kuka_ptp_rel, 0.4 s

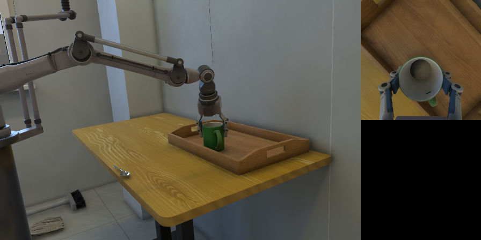R joints -27 75 110 18 81 116, 598 391 799, 0 34 -94, 100 0 0, 76. Camera 773 -634 1078, -27 94 -21, 96 26 -9

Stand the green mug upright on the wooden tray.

PTP_REL {A1 0.01, A2 0.14, A3 0.00, A4 0.05, A5 -0.07, A6 -0.03}
GRIP(105.3)
